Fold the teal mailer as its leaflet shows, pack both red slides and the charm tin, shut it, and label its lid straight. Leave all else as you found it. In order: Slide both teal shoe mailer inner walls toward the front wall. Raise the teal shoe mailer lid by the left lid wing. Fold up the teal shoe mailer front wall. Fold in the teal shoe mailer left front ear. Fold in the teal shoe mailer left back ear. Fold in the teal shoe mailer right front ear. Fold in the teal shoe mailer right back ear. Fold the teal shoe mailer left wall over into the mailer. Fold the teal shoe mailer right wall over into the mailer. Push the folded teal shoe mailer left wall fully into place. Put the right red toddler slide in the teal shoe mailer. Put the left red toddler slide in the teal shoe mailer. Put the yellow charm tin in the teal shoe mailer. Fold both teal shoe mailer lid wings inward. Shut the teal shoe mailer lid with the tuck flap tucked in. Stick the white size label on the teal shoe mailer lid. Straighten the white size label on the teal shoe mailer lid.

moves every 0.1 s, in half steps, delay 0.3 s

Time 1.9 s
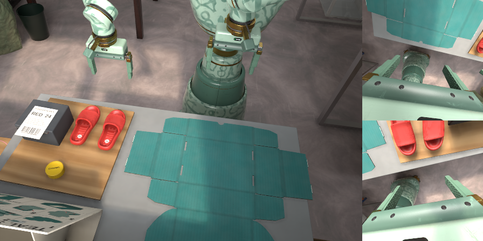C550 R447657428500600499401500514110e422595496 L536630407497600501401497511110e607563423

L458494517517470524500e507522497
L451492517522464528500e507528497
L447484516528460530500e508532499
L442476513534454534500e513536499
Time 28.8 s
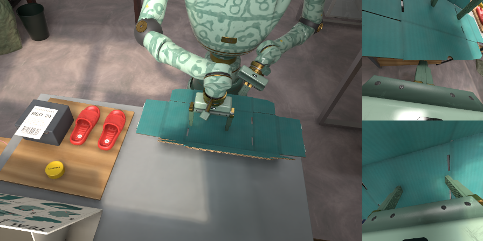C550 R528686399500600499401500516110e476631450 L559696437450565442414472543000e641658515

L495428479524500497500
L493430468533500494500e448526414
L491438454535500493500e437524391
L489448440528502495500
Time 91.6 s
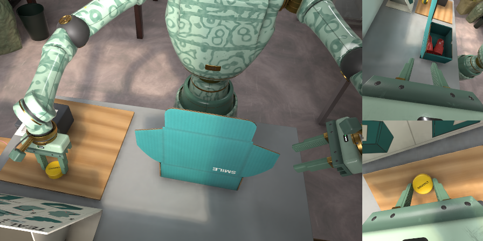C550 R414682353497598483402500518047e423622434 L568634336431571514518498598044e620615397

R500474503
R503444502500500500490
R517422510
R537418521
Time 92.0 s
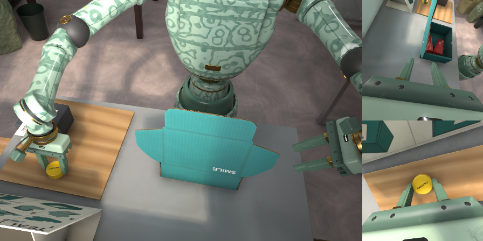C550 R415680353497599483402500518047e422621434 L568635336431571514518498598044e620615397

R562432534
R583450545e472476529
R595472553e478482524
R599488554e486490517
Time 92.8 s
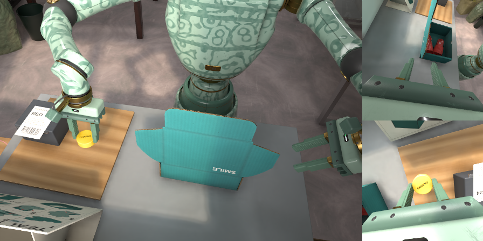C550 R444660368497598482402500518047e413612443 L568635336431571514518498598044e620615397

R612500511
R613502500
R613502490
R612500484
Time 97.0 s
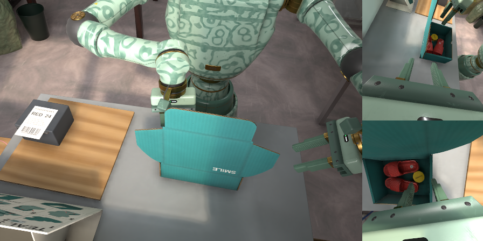C550 R496653370511596474401508488044e428613427 L568634336431571514518498598044e620615397

R447466492479440485500e466526547
R452472485479442485500
R455474480480440483500
R459474478479440485500
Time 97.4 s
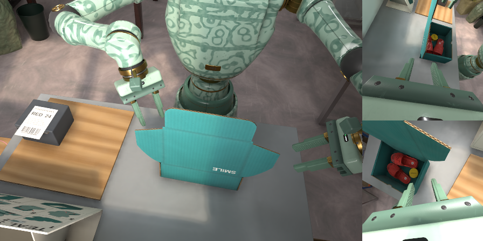C550 R482643371536588469418514444044e416617441 L568634336431571514518498598044e620615397

R461478475477442484500
R463478466479444485500
R467480457480448486500
R483486448486466492500
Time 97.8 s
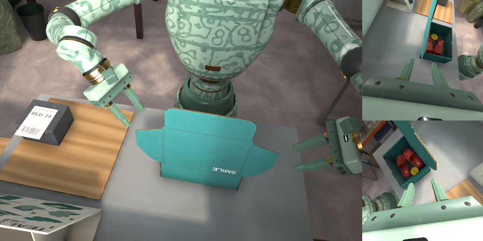C550 R472638366559578478453510412044e416621441 L568634336431571514518498598044e620615397

R500494451
R506498470499498502500
hold
hold
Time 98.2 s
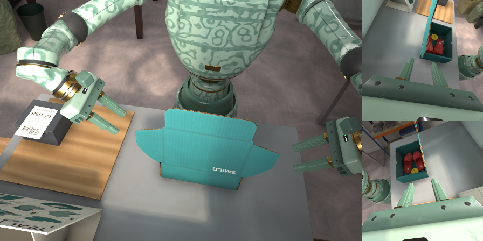C550 R466634356571570490483502401044e425618430 L568635336431571514518498598044e620615397

hold
hold
hold
hold
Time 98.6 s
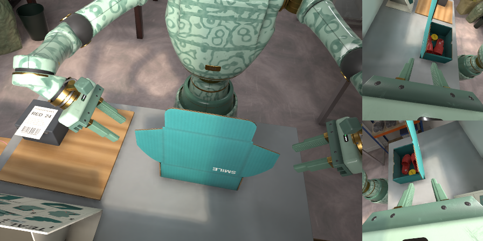C550 R466634354570570490483502401044e427617429 L568634336431571514518498598044e620615397

R502498501
hold
hold
hold
R518516498 L482516504
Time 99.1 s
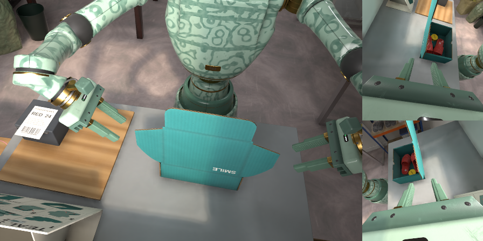C550 R467634353570571490483502401044e427617429 L568634336431571514518498598044e620615397

R538534495 L465536507502498501500
R545544495503498500500 L457546509
R545544495 L457544509
R540538496 L463536510
R531530498500502500473 L470528508501496498473
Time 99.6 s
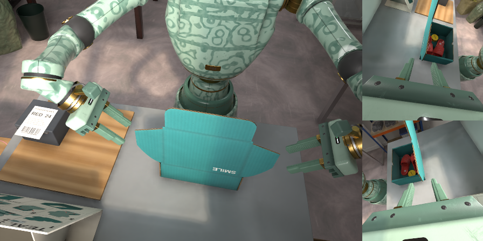C550 R472639353570571490483503401044e429621428 L562640337431571514517497598044e618620397

R518514498500516500500 L483516503501480498500
R504504501499534502500 L494504501498462499500
R500498503500546503500 L501498506498450499500
R501498506500552503500 L501498508498442499500
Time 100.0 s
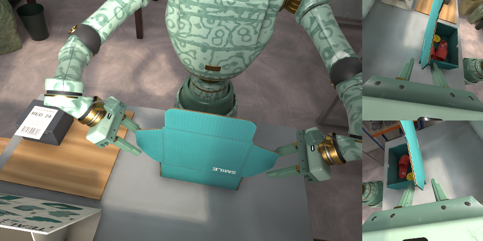C550 R480647351570571490482504402024e431626428 L555648338431571513514496599023e618626399

R503500512499554502500 L501498516498440499500
R506498519499554502500 L500498524500442500500
R507496522500554503500 L496496529500442500500e535512527
R511498523502552501500 L495496528498440499500e520508517
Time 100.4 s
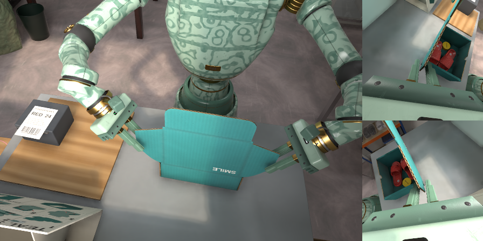C550 R480648352561572466448503415017e422629438 L555648339433572484474498597017e631632407

R515500520500552500500 L490498527498440499500e505504506
R519500518500554500500 L485500528501442498500e486504492
R522498518502554501500 L477498528501442498500
R522498518502554501500 L471498526501440498500
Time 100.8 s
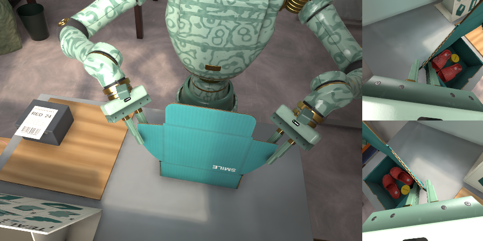C550 R482647357541573445418502442018e418629443 L555648345448572455434499575018e637634411

R528498515500554503500 L465498524500440500500
R529498511500544503500 L467498518498452499500
R517498504500522503500 L483498507500476497500
hold
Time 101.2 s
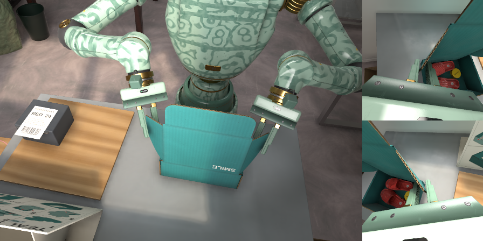C550 R486647361515573433402502480018e423629437 L550648351473573437408499539017e626634405

hold
R503498502500504500500 L498498503500494500500
R508498503500514500500 L494496505500488500500
R520500502500530503500 L484496508500480500500
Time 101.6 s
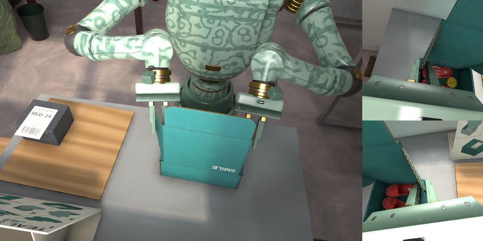C550 R489647362504573432400501495017e426629433 L547648352484573434403500523017e621634403

R532500503500542503500 L480498508498474499500
R532498500499540502500 L487498505498482499500
R526496499499532502483 L493498503500494500483
R514496500500518503500
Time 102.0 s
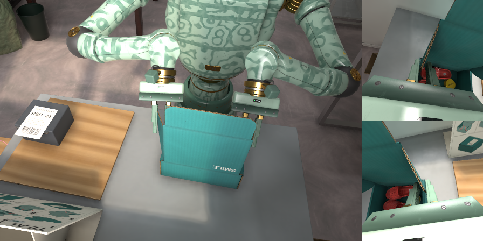C550 R492647362493573432401500511017e434628426 L544647353492573432401500511017e614634401

hold
L499498502
R502500501497498500500 L499500504497500500500
R503508510485498504500 L502506511484500501500
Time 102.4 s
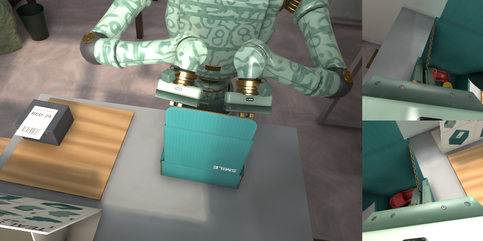C550 R496647362479573435405499530002e442626421 L543647353496573432400500506002e612634400

R503516520471500506500 L502514521472500505500
R504520525463498508500 L504520525463502508500
R504524525459498510500 L504524525458504507500
R504528525459496510500 L505528523458504507500
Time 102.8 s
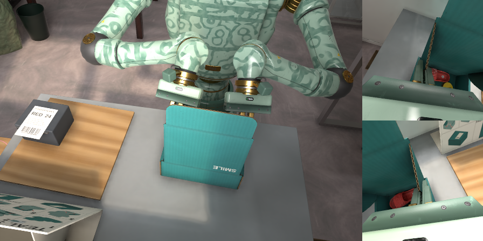C550 R496648363478567429405501530002e440630423 L543648355496567426400500505002e614637402

R503530524459494513500e489524519 L505530523459506505500e534516522
R499532522461492514500e488514516 L508530520459508503500e533508519
R499532519462490515500e491512513 L507530517460510501500e527508517
R498530516468492514500e496510509 L507528515466510500500e520506514
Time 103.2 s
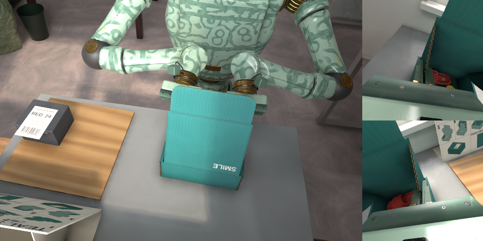C550 R497653368476539411404504527002e438637428 L545654360491539408400496508002e622643408

R497524510476494510500 L505522511473508500500e513504509
R498514506488496506500
L500502503
L499500502503500500500
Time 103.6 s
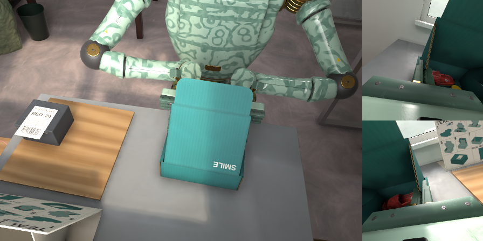C550 R497659372481510402402502520002e437639431 L546660363484510402401499516002e627645412

hold
L499500502502502501512
hold
hold
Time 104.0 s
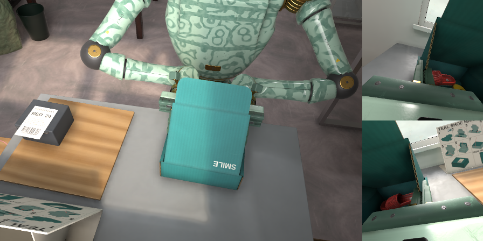C550 R497660372482506402402501518002e436639431 L546661364483506402401500517002e627645412

L501498498501500498500
L502498504
L507496535
L514494566
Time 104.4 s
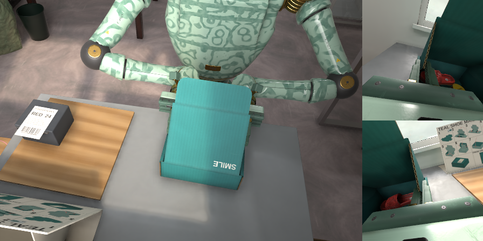C550 R497660372482506402402501518002e436639431 L546661364483507402402499517014e627645412

L515494572e509528526
L517494559e509518521
L540494526e534492517
L565494492e565460512
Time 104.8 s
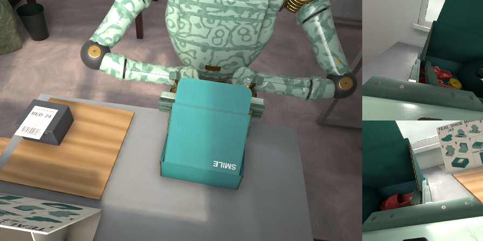C550 R497660372482506402402501518002e437639431 L548660375482507402402500518014e629649416

L575492457503504492500e581424504
L568490436507512480500e580398498
L546488432513522465500e567386496
L523488437519530452500e550386496
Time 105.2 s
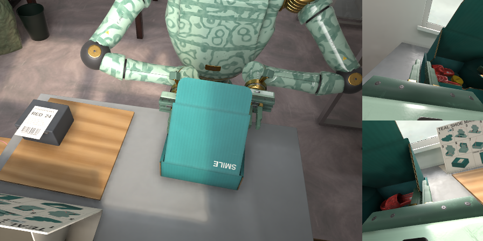C550 R497660372482506402402501518002e437639431 L561659374481508402402502519014e641641419

L509486445523532447500e534396497
L506484450523532447500e520406497
L503480458521534446500e509406494
L500474463521534446540
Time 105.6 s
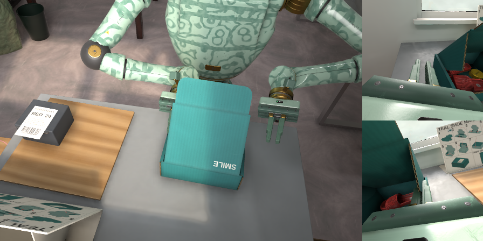C550 R497660372482506402402501518002e437639431 L567656360468529410413529540014e653617418

L493460473521534446540
L487448484521534446540
L481434496521534446516
L477424508521532446500
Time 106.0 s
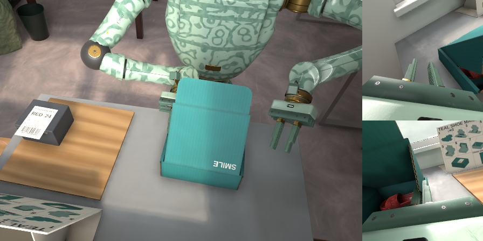C550 R497660372482506402402501518002e437639431 L567650352465556425443550565054e652596415

L476418513522532445500
L471416514522532445500
L456422520520530451500
L439432530519526457500
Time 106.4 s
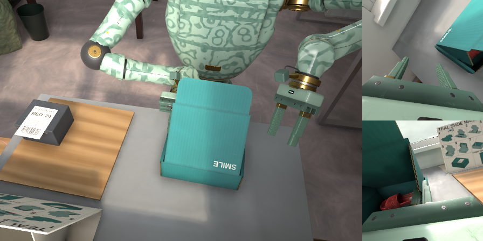C550 R497660372482506402402501518002e437639431 L563634352476579444483554583070e639571413

L421458539511516474500
L404482545505508489500e406462497
L401496545
L404498545
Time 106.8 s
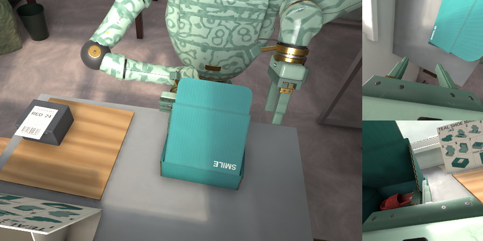C550 R497660372482506402402501518002e437639431 L549619359492590457514543589070e618556412

L422498537
L444500527
L471500514
hold
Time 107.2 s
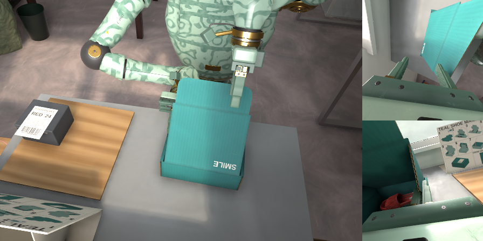C550 R497660372482506402402501518002e437639431 L529619368493591458515542589070e600551412

L500498500
hold
L496502502
L479512512
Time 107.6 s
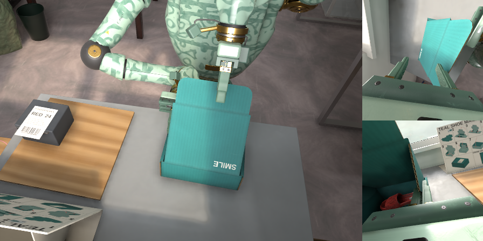C550 R497660372482506402402501518002e437639431 L525619369493591458515542589070e596551412

L461522524
L467536536500502500500
L484548540
L497560532503500500500e481508496
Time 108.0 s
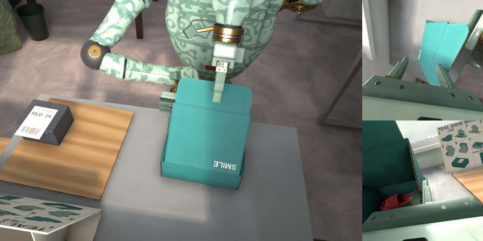C550 R497660372482506402402501518002e437639431 L521621372493591458515542589070e592552412

L499570519507500500497e480520486
L497568500511500498500
L497562488517500497500
L496552485524500497500
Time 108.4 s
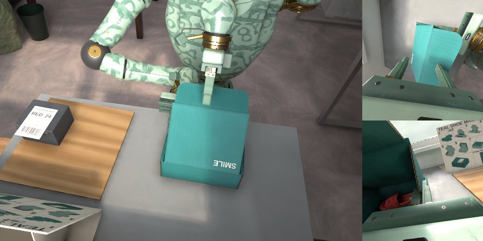C550 R497661373482505402402501518002e436639431 L519634378493592460517540590066e588554411

L497540483527500497485
L498530482517500497500
L497524480500500500490
L497516483486500502500
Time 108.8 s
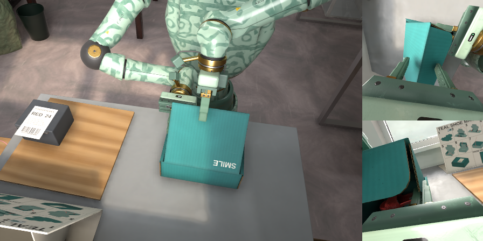C550 R496660372481507402402501519002e436639431 L518644375496597476517524595052e586564404

R502498501503500500512 L500514490480500503500
L500510493488500503500
L501506496496500502500
R500500500500500500500
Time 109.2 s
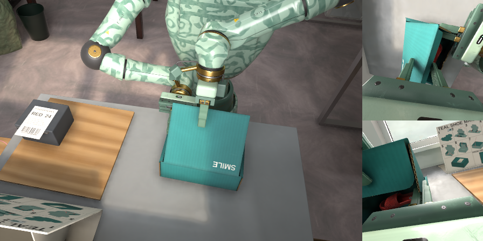C550 R497661372481506402402500519013e437639431 L517647372495595469517531593042e584565403

R501500506
R507498535
R511494564
R513492571
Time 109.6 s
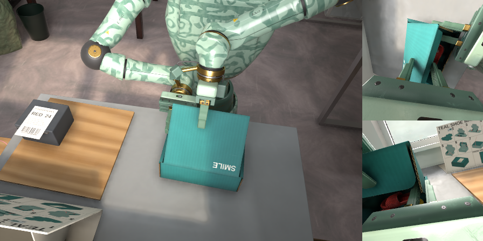C550 R497661373482507402402501519014e437640431 L517647372494594468517533593042e585565403

R506494561
R470494538
R431496514500500500516
R405496489505504503500 L501500498
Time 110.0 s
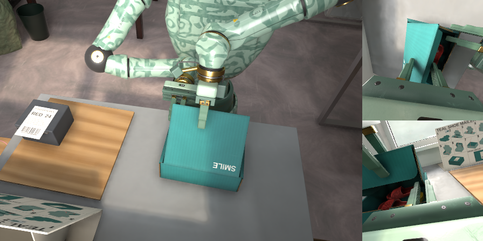C550 R499659387482507402402501519014e437649438 L517648372494594468517533593042e585565403

R396496467513510509500e428430525 L503502500497500500494
R394500456527522517500e448436514 L504514505484498501500
R393504453539532525500e471454506 L505526513472498505500
R397508458545536530500e487470498 L506532519467500506500
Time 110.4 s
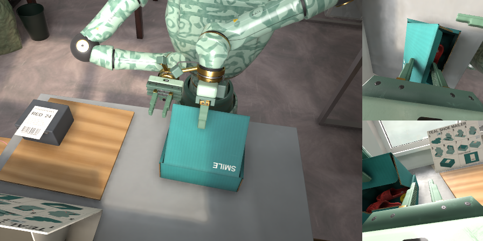C550 R480659385478511403402496522030e421638444 L517648372493594467517534593042e585565403

R398508464550538530500e497480490 L506536519467500506500
R400508471551538532500e504488483 L506538516467500506500e456506510
R406510477550538530500e511494481 L504536518475500504515e468524497
R410506482548538532500e519500477 L503526520503500500500
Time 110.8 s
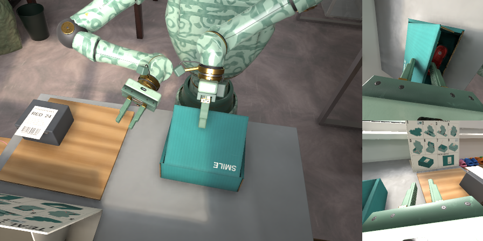C550 R457660376450532420415467540030e417629444 L518654375490583445515555582037e577561408

R415502488548536532500e523506475 L504514518531500495519
R429500493546534528500e526510474 L503508520540500492500
R440498494541530525500e528500468 L504504518539500493497
R445498495540530526500e530448448 L503508520536500494508
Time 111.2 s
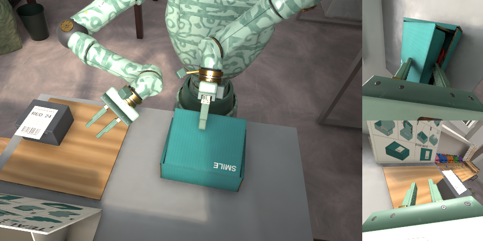C550 R436661371423541452439433542030e420629440 L519660379490583445515556582069e576564406

R440494494545534530500e543418430 L503516520533500494500
R439488493547536531500e559432431 L503526517525500496500
R446492493545536530500e569470441 L503536512
R457492494540532526500e571500452 L501534508
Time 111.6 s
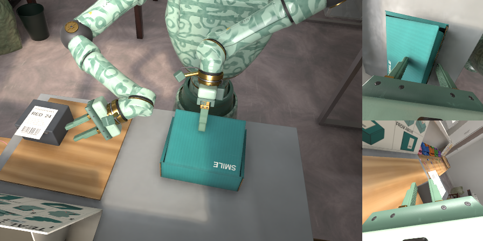C550 R422661370407533486464411528030e427620429 L519662383495595469517531593077e581568403

R472494495530524519500e559516469 L501522506
R485496497519514511500e542518483 L500512503
R496500499509506504500e519510494 L500512503
L500510503
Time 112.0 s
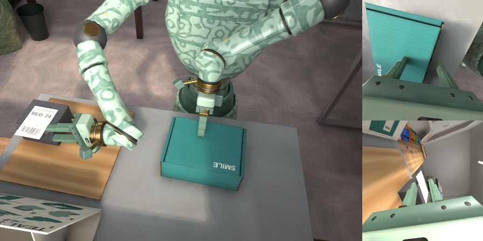C550 R412659368402513517488401506030e442617419 L520669384495596474517527595077e580572401

hold
hold
hold
hold
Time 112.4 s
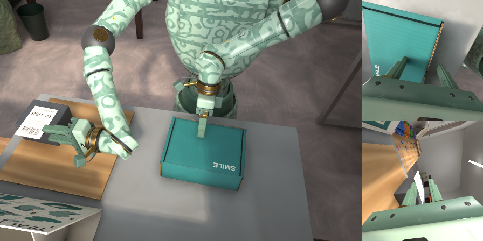C550 R411659368403510520490401502030e444619418 L520670384495596473517527595077e580573400

R482520504e499514504 L502470501
R465538507e497526508 L505440496504500498506
R456528510500500500500 L517438476509500494500
R456514510500500500470 L535456454516500492500
R472506505 L552468431521500488500
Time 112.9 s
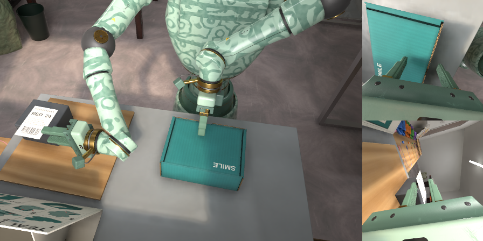C550 R407663369403510520490401502030e444622419 L520663384496597474517526595083e582569402

L561476421522500486500
L553482432520500490500
R500498500 L538486451514500490500
R500488497 L521492473507500493500e503518492
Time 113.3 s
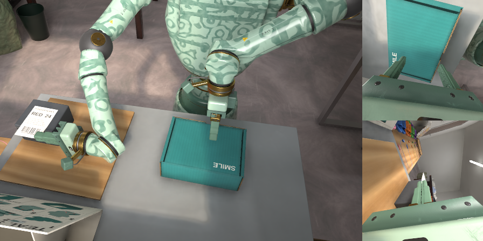C550 R401665370403510520490401502000e442623420 L531656370504599489519511598083e591572399

R499476494
R499466492
R499460494
R500444493500498500500
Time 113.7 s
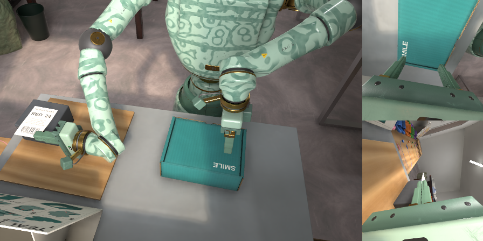C550 R401663369403510520490401502000e441621420 L536654363508600496519502598083e593576397

R503434485500492500500
R512438467500476500500
R521452446499458502500
R529470435499444502500
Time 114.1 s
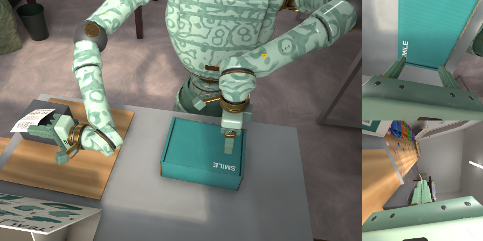C550 R401652367402511517489401502000e438614421 L536654363508600496519503598083e593576397

R537484428499436502500
R546490429499434502500e477464515
R555494433499432502500e478462514
R563496442500432500500e473474520
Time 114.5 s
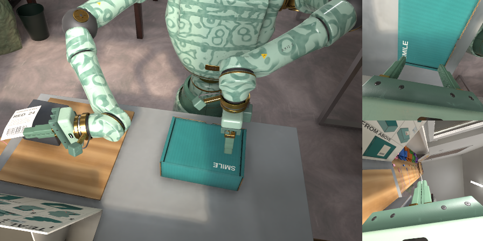C550 R407644353403510478490400499000e431608424 L536654364508600496519503598083e593576397

R574496447500432500500e471488523
R586496456499434502500e471496526
R596498463499432502500e473502525
R600498470500432500500e477498523
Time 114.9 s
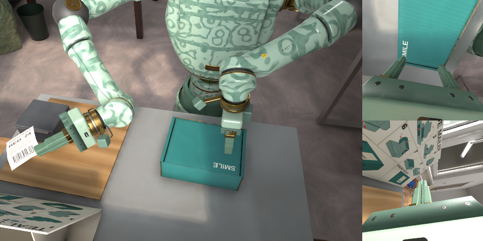C550 R422643340426508433493400495000e426602428 L536654363508600496519503598083e593576397

R607500481500432500500e477500523
R611500493498432499500e479500522
R614502505498432499500e478506524
R616502519500432500500e478508524
